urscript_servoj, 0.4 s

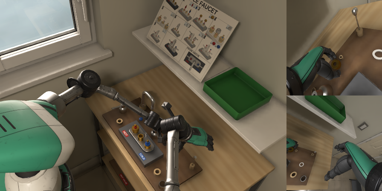R joints 101 17 -87 84 -118 82 -112, 570 27 327, 0 0 -100, 100 0 0, 96, tips 15 -12 123, 21 106 124, 4 106 125, -13 107 122, -28 104 102. L joints 83 46 -112 79 52 -31 56, 599 245 32, 1 0 -100, -100 10 -1, 48, tips 15 -15 124, 24 -78 125, 6 -79 126, -10 -40 66, -21 -40 59. Torso joints 303. Base. Camera 195 -479 1237, 22 65 -73, 95 -31 2
servoj([1.7684, 0.2986, -1.5112, 1.4698, -2.0509, 1.4280, -1.9502]) # right
rq_move(0) # right
set_thumb([0.015, -0.012, 0.123]) # right
set_index([0.021, 0.106, 0.124]) # right
set_middle([0.004, 0.106, 0.125]) # right
set_ring([-0.013, 0.107, 0.122]) # right
set_little([-0.028, 0.104, 0.102]) # right
servoj([1.4517, 0.7961, -1.9499, 1.3783, 0.9122, -0.5418, 0.9752]) # left
rq_move(128) # left
set_thumb([0.015, -0.015, 0.124]) # left
set_index([0.024, -0.078, 0.125]) # left
set_middle([0.006, -0.079, 0.126]) # left
set_ring([-0.010, -0.040, 0.066]) # left
set_little([-0.021, -0.040, 0.059]) # left
set_torso([0.303])
set_base([0.000, 0.000, 0.0000])

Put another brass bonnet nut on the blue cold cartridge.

servoj([1.7683, 0.2983, -1.5112, 1.4690, -2.0507, 1.4277, -1.9508]) # right
servoj([1.4392, 0.7903, -1.9476, 1.3661, 0.9013, -0.5332, 0.9821]) # left
rq_move(130) # left
set_thumb([0.015, -0.017, 0.124]) # left
set_index([0.023, -0.076, 0.125]) # left
set_middle([0.006, -0.077, 0.126]) # left
set_ring([-0.010, -0.040, 0.065]) # left
set_little([-0.022, -0.040, 0.059]) # left
set_base([0.000, 0.000, -0.0001])
